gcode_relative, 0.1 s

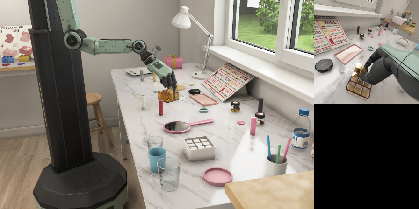R 464 375 76, 1 36 -93, 100 -1 0, 11, tips 21 34 149, 22 73 151, 9 54 76, -14 52 67. Base. Camera 1695 -602 553, -76 55 -34, 59 80 -3

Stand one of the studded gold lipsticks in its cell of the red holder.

G91 G1 X0.0 Y0.0 Z0.0 A0.0 B0.0 C0.0 S14.8
